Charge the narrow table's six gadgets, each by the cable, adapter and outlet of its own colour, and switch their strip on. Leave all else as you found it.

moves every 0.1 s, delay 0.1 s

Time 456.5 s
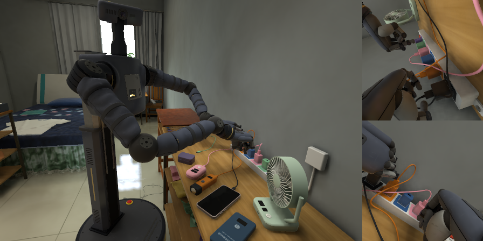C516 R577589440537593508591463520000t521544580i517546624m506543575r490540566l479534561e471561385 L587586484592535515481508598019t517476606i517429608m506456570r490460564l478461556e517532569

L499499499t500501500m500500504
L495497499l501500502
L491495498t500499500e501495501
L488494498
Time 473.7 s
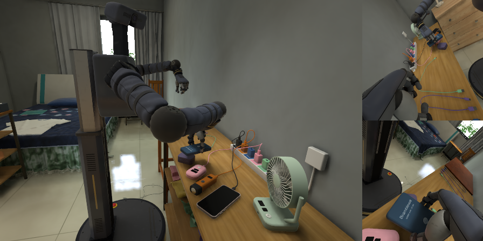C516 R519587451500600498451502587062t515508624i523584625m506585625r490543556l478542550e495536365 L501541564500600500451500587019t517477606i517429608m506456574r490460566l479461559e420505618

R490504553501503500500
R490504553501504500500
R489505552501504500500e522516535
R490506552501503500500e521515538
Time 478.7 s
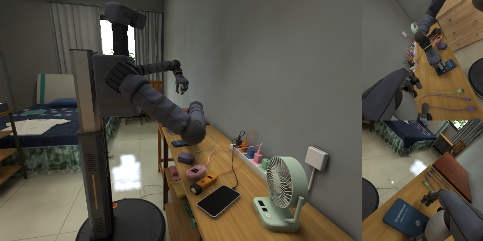C516 R508596506500600500462500593080t515499624i524594625m506594625r490540566l478539559e512554406 L501541564500600500451500587024t517479611i516424615m506457581r490460566l479461559e420505618

Lt500529508i507475506m501442538
Lt498519500m502452517
Lt498509499i503496499m501473502
hold
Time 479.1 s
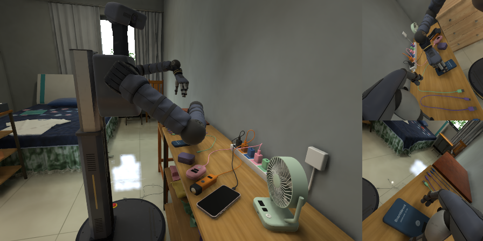C516 R508596506500600500462500593080t515499624i524594625m506594625r490540566l478539559e512554406 L501541564500600500451500587096t516511623i523396625m506398626r490460566l479461559e420505618

hold
hold
R503490487500502500500 Lt500488502i500509501m500508500
R507480473500504500500 Li500512501m500512500
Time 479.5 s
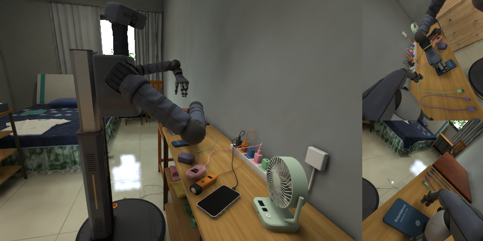C516 R508596505500600500462500593080t515499624i524594625m506594625r490540566l478539559e512554406 L501541564500600500451500587096t515512623i524395624m506394625r490460566l479461559e420505618

R510473463500506500500 Lt500485501i500513500m500511500
R511470460500508500500 Lt500490500i500510500m500511500
R511469459500508500500 Lt500496500i500501500m500502500
R511470459500507500500 Lt501478499i500512500m500513499r500499498l500500498
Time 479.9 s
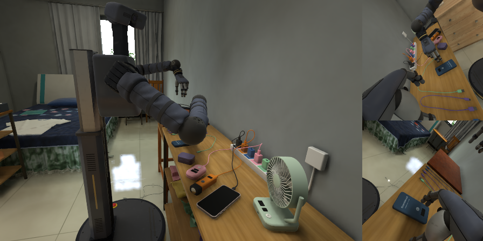C516 R513583487500600500473500596080t515499624i524594625m506594625r490540566l478539559e509546388 L501541564500600500451500587070t515495625i523411626m506409626r490460566l479461559e420505618

R511470459500507500500 Lt500498500i500502500m500504500r500499500l501500500
R511469459499508501500 Lt501482498i500510500m500510499r500500499l500500499
R511469459499508501500 Lt499509499i500497499m500498500r500500501l500500501
R511470459500507500500e480472467 Li500497500l500500501
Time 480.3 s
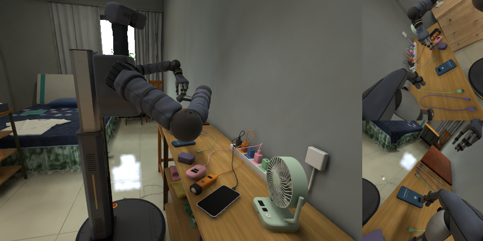C516 R518571472500600500483500599080t515499624i524594625m506594625r490540566l478539559e504539376 L501541564500600500451500587051t516483624i523417626m506417625r490459565l479461559e420505618

R511470459500507500500 Lt499511500r500500501
R511469459500508500500
R511469458499508500500
R511469458499507501500
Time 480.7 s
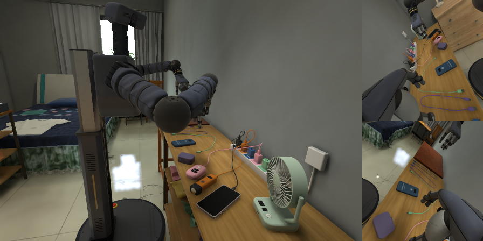C516 R523556452501600500496500600080t515499624i524594625m506594625r490540566l478539559e492525359 L501541564500600500451500587065t515493624i523413626m506413625r490460566l479461560e420505618

R511470459500507501500
R511471461500507500500
R509475466499507500500
R507481474499505500500
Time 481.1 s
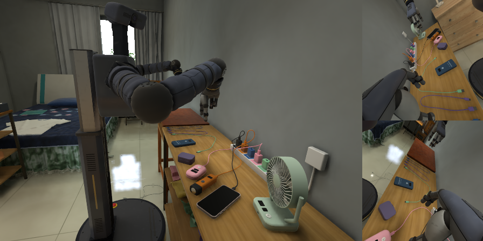C516 R527544435500600500506500600080t515499624i524594625m506594625r490540566l478539559e482517352 L501541564500600500451500587065t515493624i523413626m506413625r490460566l479461560e420505618

R504489486500503500500
hold
R501500500
hold
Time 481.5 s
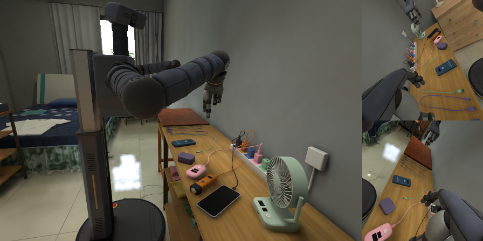C516 R529541432500600500509500600080t515499624i524594625m506594625r490540566l478539559e479515351 L501541564500600500451500587065t515493624i523413626m506413625r490460566l479461560e420505618

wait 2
B500500498
B500500492
B500500483
B500500474
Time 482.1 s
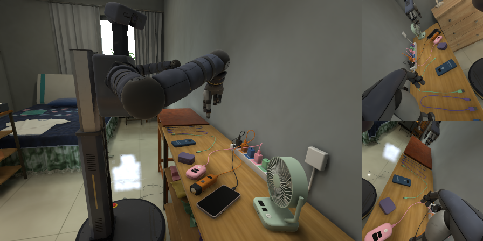C516 R528541431500600500510500600080t515499624i524594625m506594625r490540566l478539559e479515350 L501541563500600500452500588065t515493624i523413626m506413625r490460566l479461560e422505618

R500500498 B500500465
L501500499 B500500457
B500500450
L500500499 B500500443
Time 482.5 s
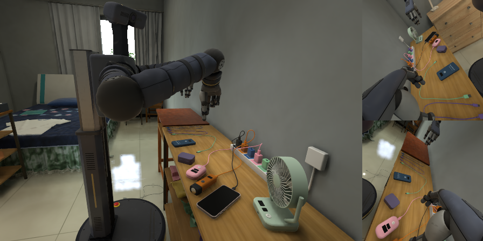C516 R523541420500600500519500598080t515499624i524594625m506594625r490540566l478539559e466515345 L509541554500600500461500592065t515493624i523413626m506413625r490460566l479461560e435505617

R499500499 B500500437
B500500431
L500499499 B500500427
B500500423
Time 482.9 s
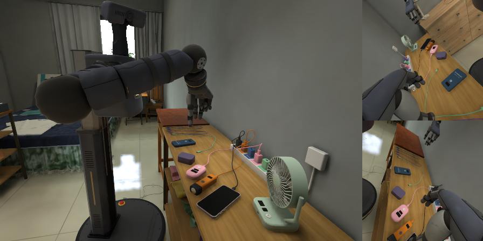C516 R511541401500600500537500593080t515499624i524594625m506594625r490540566l478539559e440515338 L522541536500600500478500598065t515493624i523413626m506413625r490460566l479461560e461505611

B500500420
B500500417
B500500416
B500500417
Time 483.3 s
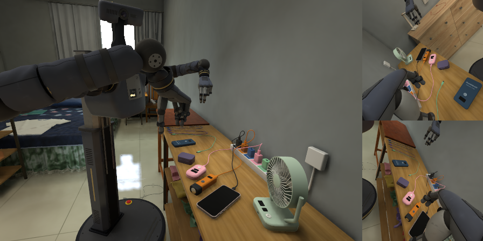C516 R490541381500600500558500582080t515499624i524594625m506594625r490540566l478539559e407515336 L533541509500600500502500600065t515493624i523413626m506413625r490460566l479461560e492505597

B500500418
B500500420
B500500422
B500500426
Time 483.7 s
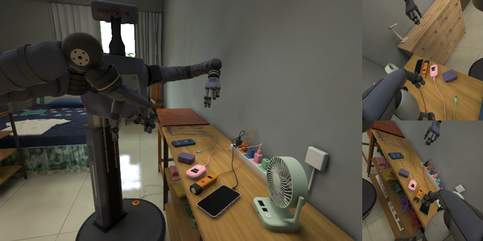C516 R461541365500600500578500563080t515499624i524594625m506594625r490540566l478539559e365515346 L537541476500600500529500596065t515493624i523413626m506413625r490460566l479461560e524505569

B500500431
B500500437
B500500443
B500500450
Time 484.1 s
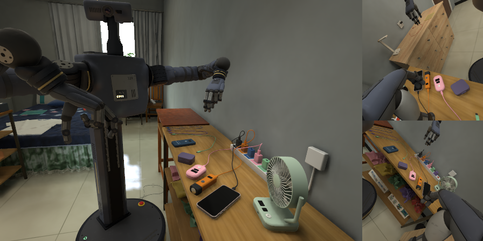C516 R440541358500600500588500548080t515499624i524594625m506594625r490540566l478539559e346515355 L535541455500600500546500589065t515493624i523413626m506413625r490460566l479461560e537505552

L500500501 B500500458
B500500466
R501500501 B500500474
B500500482
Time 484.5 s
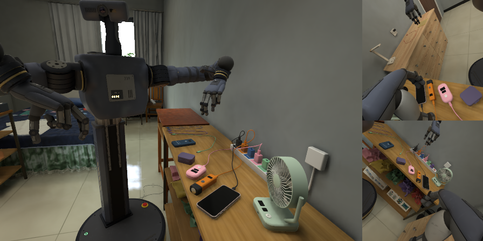C516 R425541356500600500593500536080t515499624i524594625m506594625r490540566l478539559e330515365 L531541439500600500557500582065t515493624i523413626m506413625r490460566l479461560e545505535

R502500500 L501500502 B500500492
hold
hold
L500500500
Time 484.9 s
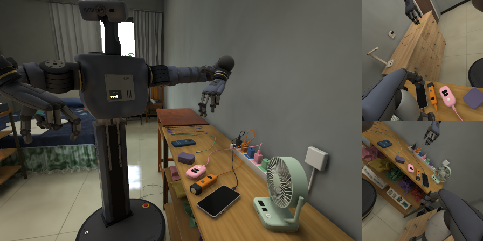C516 R421541356500600500594500533080t515499624i524594625m506594625r490540566l478539559e327515368 L530541436500600500560500580065t515493624i523413626m506413625r490460566l479461560e547505531

hold
hold
L505500493500494500500
L510501486501487500500
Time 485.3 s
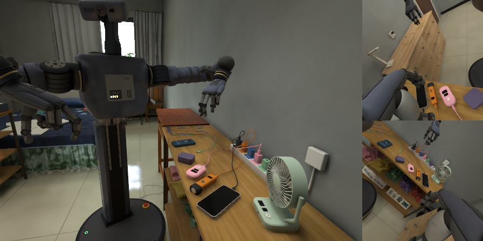C516 R421541356500600500594500533080t515499624i524594625m506594625r490540566l478539559e327515368 L530541436500600500559500581065t515493624i523413626m506413625r490460566l479461560e547505532

L513501481501483500500
L514501479501481500500
L515501479501481499500
L515501479501481499500
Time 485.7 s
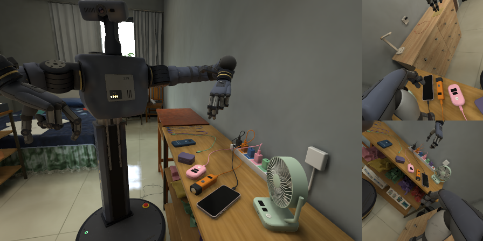C516 R421541356500600500594500533080t515499624i524594625m506594625r490540566l478539559e327515368 L536542428500600502536498593065t515493624i523413626m506413625r490460566l479461560e549504528

L515501479500480499500
L515501478500480499500
L515501478500480499500
L514501479501480499500e504490481
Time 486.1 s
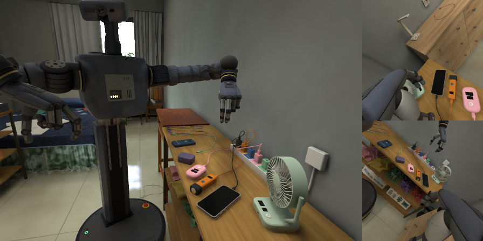C516 R421541356500600500594500533080t515499624i524594625m506594625r490540566l478539559e327515368 L544542417500600503504497600065t515493624i523413626m506413625r490460566l479461560e551501519

L515501479501480499500
L515501478501481499500
L515502479501481499500
L515501479501480499500
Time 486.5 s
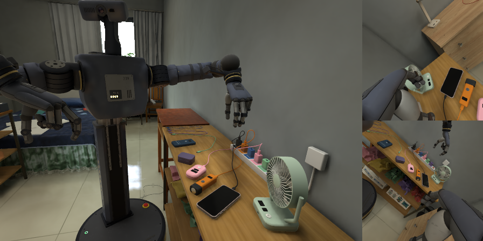C516 R421541356500600500594500533080t515499624i524594625m506594625r490540566l478539559e327515368 L549543409500600505479495598065t515493624i523413626m506413625r490460566l479461560e553498512

L515501479500480498500
L514501479500480498500
L514501478501480498500e499489470
L515501478501481499500
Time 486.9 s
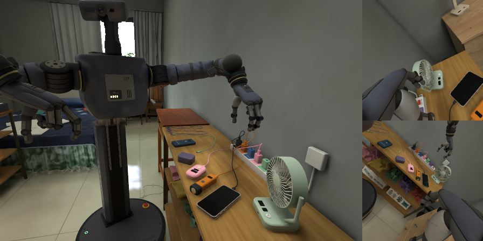C516 R421541356500600500594500533080t515499624i524594625m506594625r490540566l478539559e327515368 L556543400500600506451495587065t515493624i523413626m506413625r490460566l479461560e554495501

L515500478501481498500
L515501479501480498500
L515501479501480498500
L515501479500481498500
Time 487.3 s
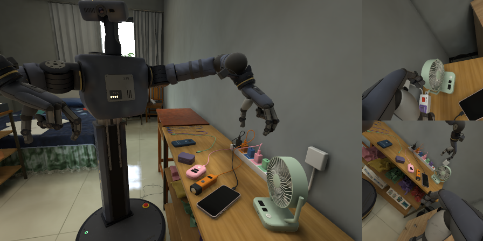C516 R421541356500600500594500533080t515499624i524594625m506594625r490540566l478539559e327516368 L563544390500600508425495566065t515493624i523413626m506413625r490460566l479461560e552492484

L515501479500481498500
L515501479501480498500
L515501478501480498500e487497462
L514501478501481498500e485498463
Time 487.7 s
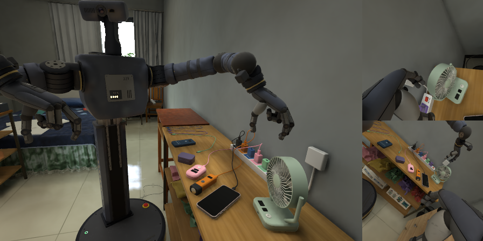C516 R421541356500600500594500533080t515499624i524594625m506594625r490540566l478539559e327516368 L569544382500600509411496545065t515493624i523413626m506413625r490460566l479461560e549491473

L514501479501481498500e483502461
L515502479501481497500e479503458
L515502479501481497500e476507458
L514502480500482497500e474511459
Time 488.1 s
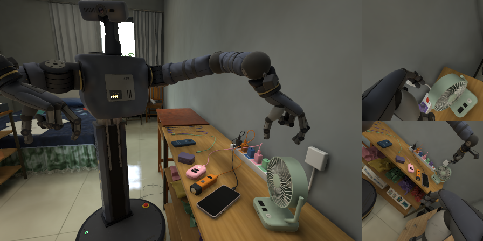C516 R421541356500600500594500533080t515499624i524594625m506594625r490540566l478539559e327515368 L576545373500599510402498518065t515493624i523413626m506413625r490460566l479461560e542491456

L510508485500487498500
L507512491500493499500
L504509496
hold
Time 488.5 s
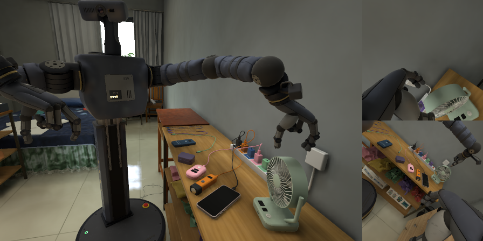C516 R421541356500600500594500533080t515499624i524594625m506594625r490540566l478539559e327515368 L579549367500599511400500501065t515493624i523413626m506413625r490460566l479461560e532497441

hold
hold
hold
hold
L500510499
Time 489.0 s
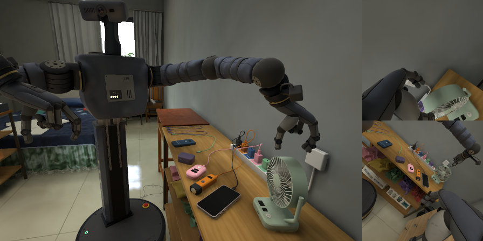C516 R421541356500600500594500533080t515499624i524594625m506594625r490540566l478539559e327515368 L579549367500599511400500502065t515493624i523413626m506413625r490460566l479461560e533497441

L499521498501500500500
L499525497
L500521498
L500517500
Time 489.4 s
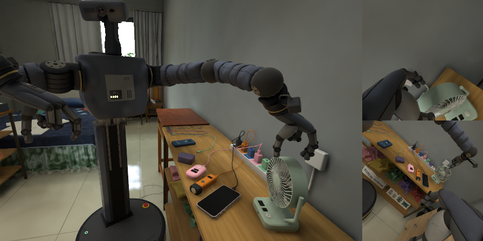C516 R421541356500600500594500533080t515499624i524594625m506594625r490540566l478539559e327516368 L579556366500599512400500502065t515493624i523413626m506413625r490460566l479461560e532501439

L499513501
L500508501
hold
hold
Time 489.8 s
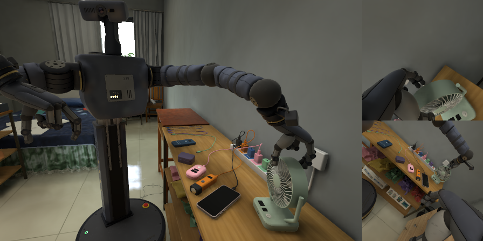C516 R421541356500600500594500533080t515499624i524594625m506594625r490540566l478539559e327515368 L579562366500599512400500502065t515493624i523413626m506413625r490460566l479461560e532504439

hold
hold
hold
Lt500493500i500504500m500505500
hold
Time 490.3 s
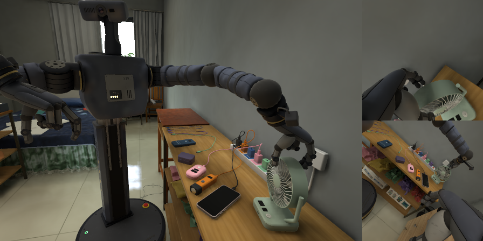C516 R421541356500600500594500533080t515499624i524594625m506594625r490540566l478539559e327515368 L579562366500599512400500502065t515493624i523413626m506413625r490460566l479461560e532504439

Li500504500
Lt500495500i500504500m500505500
Li500504500m500505500
L500500500t500496500i500504500
